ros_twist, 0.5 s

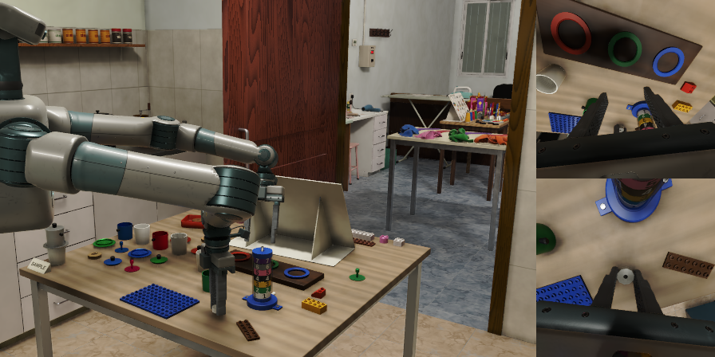R 524 -119 22, 0 0 -100, 6 -100 0, 31. L 728 77 127, -19 -28 -94, 82 -57 0, 71. Base. Camera 81 -1469 710, 39 89 -23, 92 -40 1

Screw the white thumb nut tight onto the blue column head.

right_twist: {linear: {x: 0.051, y: 0.004, z: 0.187}, angular: {x: 0.00, y: -0.01, z: 0.53}}
right_gripper: {position: 0.022}
left_twist: {linear: {x: 0.000, y: 0.000, z: 0.000}, angular: {x: 0.00, y: 0.00, z: 0.00}}
left_gripper: {position: 0.071}
cmd_vel: {linear: {x: 0.000, y: 0.000}, angular: {z: 0.000}}
